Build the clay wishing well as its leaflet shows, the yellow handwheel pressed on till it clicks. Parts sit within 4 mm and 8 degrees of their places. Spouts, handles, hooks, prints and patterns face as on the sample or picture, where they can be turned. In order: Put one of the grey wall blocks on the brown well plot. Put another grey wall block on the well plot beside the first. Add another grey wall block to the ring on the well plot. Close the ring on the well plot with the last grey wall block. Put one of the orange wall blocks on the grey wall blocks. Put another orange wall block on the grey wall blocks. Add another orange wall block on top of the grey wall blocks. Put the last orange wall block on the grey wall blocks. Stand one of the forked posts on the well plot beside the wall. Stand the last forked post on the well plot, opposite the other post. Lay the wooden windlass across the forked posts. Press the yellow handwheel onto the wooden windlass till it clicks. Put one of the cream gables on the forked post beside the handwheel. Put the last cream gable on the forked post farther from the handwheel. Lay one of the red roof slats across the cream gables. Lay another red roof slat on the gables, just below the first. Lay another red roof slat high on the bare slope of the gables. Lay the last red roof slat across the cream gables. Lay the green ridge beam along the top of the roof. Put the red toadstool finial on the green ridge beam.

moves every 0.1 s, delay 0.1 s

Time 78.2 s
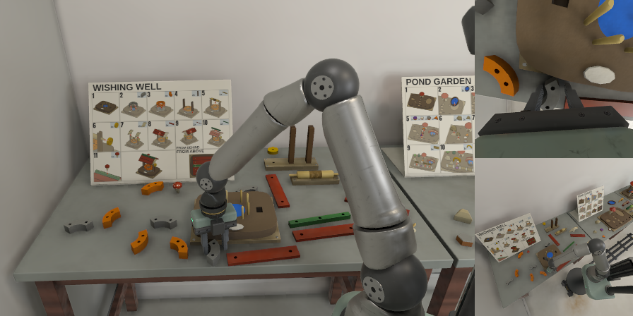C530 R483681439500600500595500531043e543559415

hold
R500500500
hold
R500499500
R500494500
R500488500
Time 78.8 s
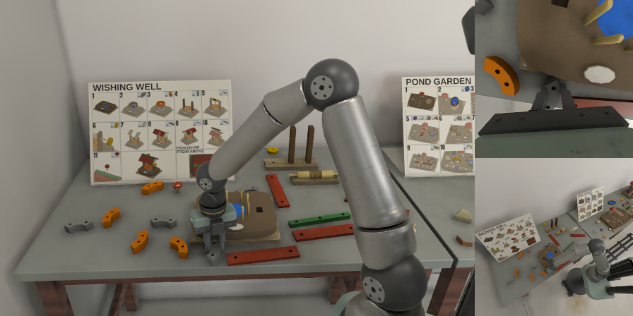C530 R483681439500600500595500530025e543559414

R500486500
R500487500
R500492500
hold
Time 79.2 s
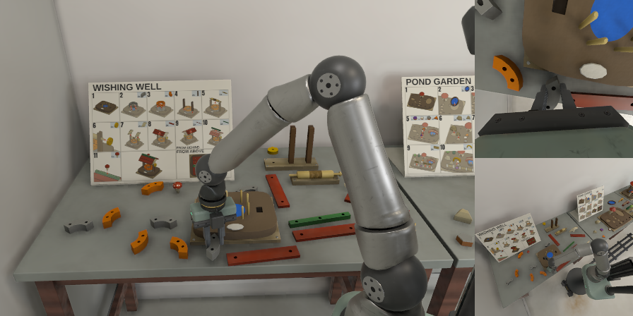C530 R483675439500600500595500530025e545556412

R500500500
hold
R501499500
R502495502
R504489506
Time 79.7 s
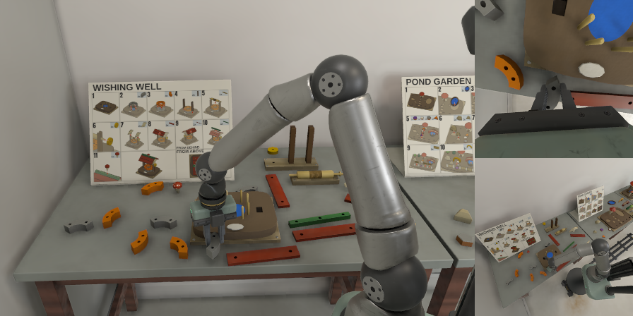C530 R483674439500600500595500530025e546556411

R507480511500499500500
R510471516
R513465522
R516464526500499500500
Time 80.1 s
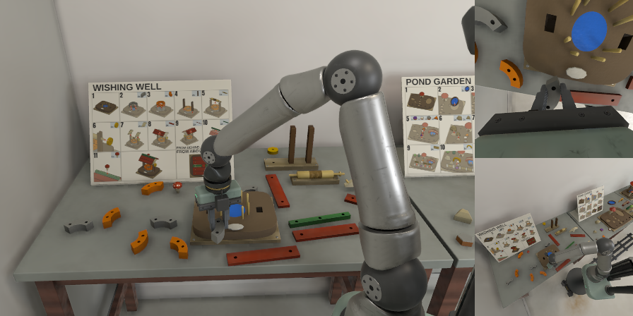C530 R487664445499600500595500531025e550553408

R520470531
R522478535500499500500
R524492539500498500500e510503514
R525504540500498500500
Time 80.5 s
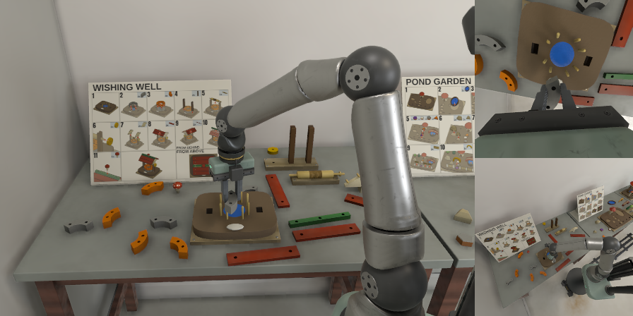C530 R496652460499600500595501533025e557551406

R524510538
R520511531500499499500
R514509521500499499500
R508506513
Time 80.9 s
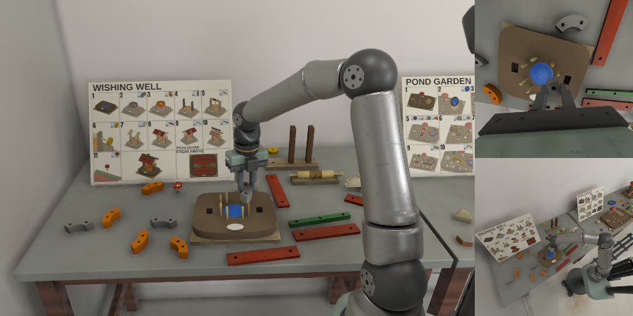C530 R507656475500600499594500535025e560554415

R503502506
R501501502
hold
hold
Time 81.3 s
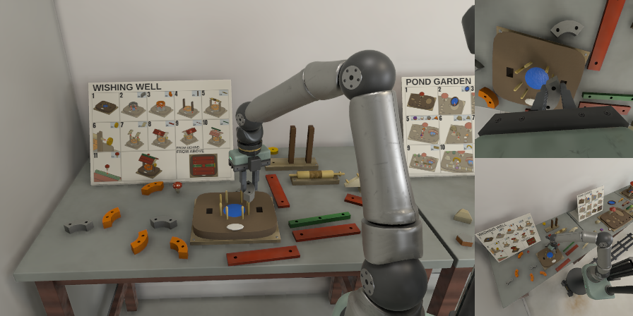C530 R508658477500600500594500535025e560555417

R499503499501499500500
R498506499
R498507499
R499507500500500501500
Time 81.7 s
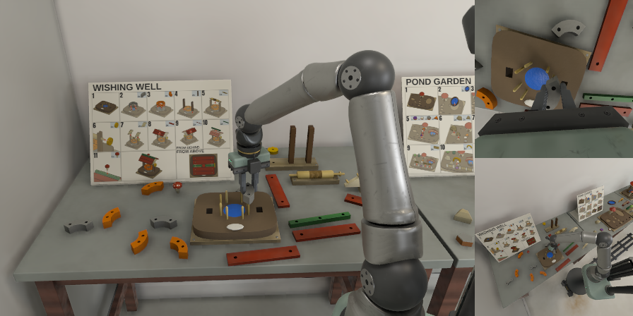C530 R508659477500600501593500536025e559556417

R500511500
R500516500
R500518500
R500518500
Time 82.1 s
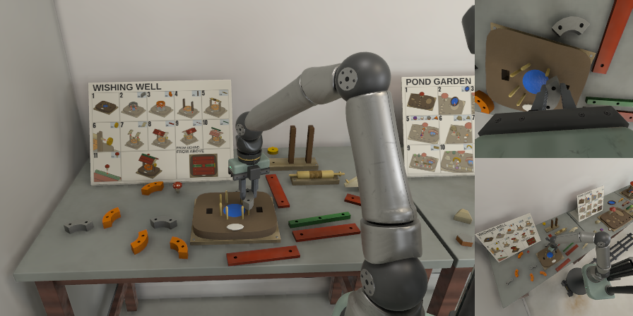C530 R507665477499600501593501536025e559557419

R500515500
R500511500
hold
R500501500
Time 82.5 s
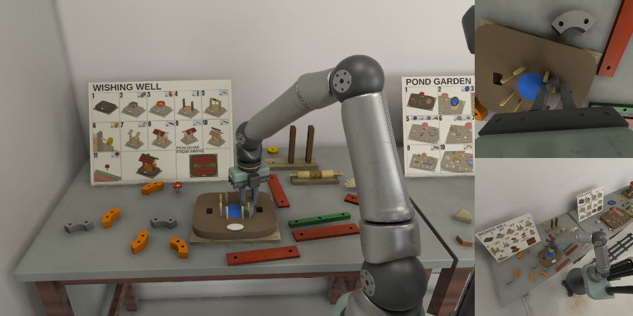C530 R508671477499600501593501536025e557559422

hold
hold
R500501500500500500511
hold
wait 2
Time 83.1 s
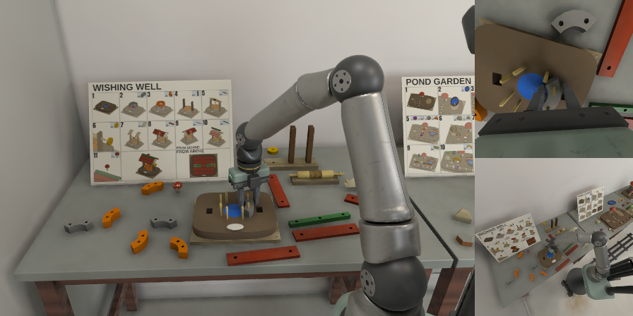C530 R507671477499600501593500536036e557559423

R500496500
R500490500
R500481500
R500472500
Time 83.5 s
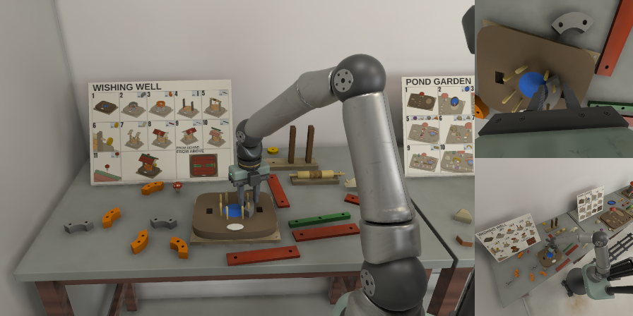C530 R508668477499600501593501536036e558558422

R494471499500497500500
R485479498500492500500e501499498
R475489497500487500500
R469496496500484500500
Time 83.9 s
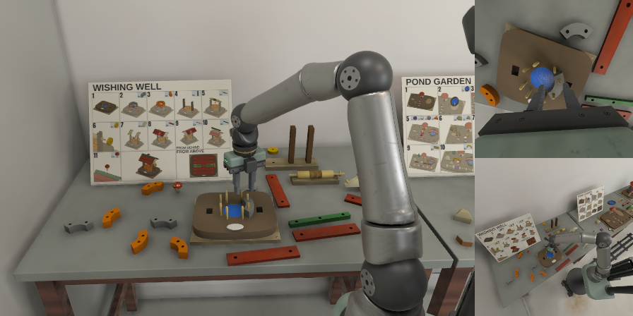C530 R503658476499600501590501543036e559556418

R464500494500482499500
R463500495500481500500
R463500495500481500506
R463501495500482500500
